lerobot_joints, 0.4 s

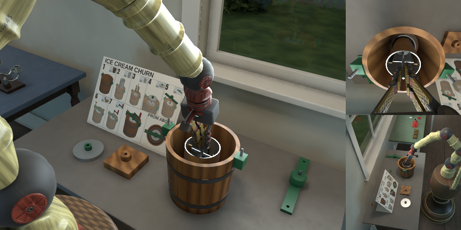R joints 18 -14 57 96 14 24 -32, 532 -129 222, 32 0 -95, -3 100 -1, 9. Torso joints 204. Base. Camera -152 -399 809, 72 40 -56, 49 -87 2
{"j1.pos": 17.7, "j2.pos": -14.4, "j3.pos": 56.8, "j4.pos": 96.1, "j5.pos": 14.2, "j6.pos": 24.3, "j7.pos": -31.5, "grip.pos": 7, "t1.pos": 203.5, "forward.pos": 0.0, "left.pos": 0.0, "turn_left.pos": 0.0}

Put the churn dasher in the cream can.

{"j1.pos": 17.7, "j2.pos": -14.4, "j3.pos": 56.8, "j4.pos": 96.1, "j5.pos": 14.2, "j6.pos": 24.3, "j7.pos": -31.5, "grip.pos": 30, "t1.pos": 203.5, "forward.pos": 0.0, "left.pos": -0.1, "turn_left.pos": 0.0}
